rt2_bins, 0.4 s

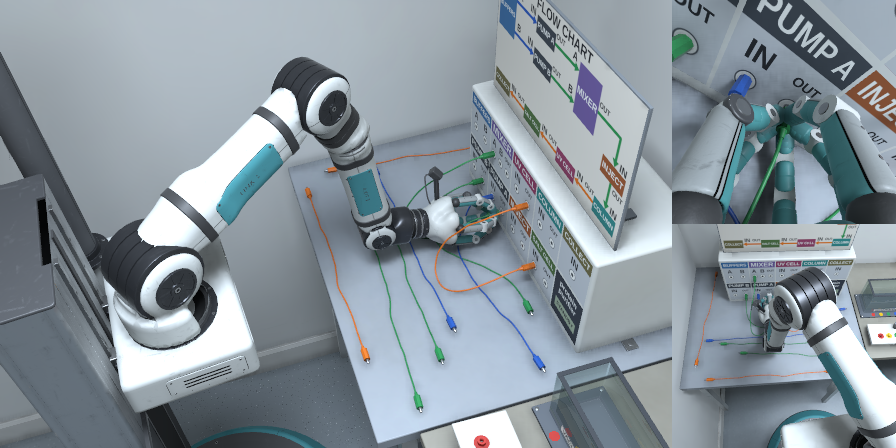R 714 173 49, 98 -7 -21, -13 -94 -30, 6, tips 0 -11 144, 11 -4 143, 6 9 143, -6 10 144, -10 -5 144. Camera 163 -771 1170, 16 68 -72, 94 -33 -10

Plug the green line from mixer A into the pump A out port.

0 133 128 128 128 128 128 210 128 128 128 128 128 128 128 128 128 128 128 128 128 128 128
